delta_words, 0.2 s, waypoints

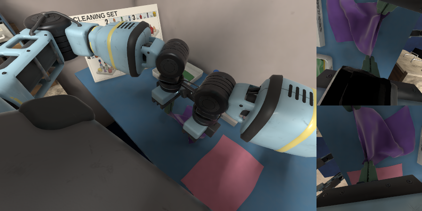R 121 424 203, 0 100 0, 72 -1 69, 2. L 36 401 295, 0 100 0, -72 0 -69, 2. Base. Head 36 52. Camera 482, 0 79 62, 100 0 0

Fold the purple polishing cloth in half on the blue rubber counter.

R left 10 down 14 near 10 tipaway 0 close 2 L left 10 down 14 near 10 tipaway 0 close 2 B500500500 E500500
